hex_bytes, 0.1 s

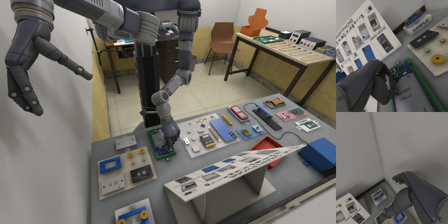R -217 183 262, 54 82 -21, -55 15 -82, 96, tips 15 -12 123, 21 106 124, 4 106 125, -13 107 122, -28 104 102. L 8 637 449, 5 98 -17, -40 18 90, 0, tips 18 -35 106, 19 -55 108, 6 -45 65, -10 -42 59, -22 -41 53. Base. Camera 654, 0 68 73, 100 -1 0

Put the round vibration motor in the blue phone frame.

800800800800800800000800800800800800800800800800800800800800800800800800800800800800F728008138018007EC802800800800800800800800800800800800800
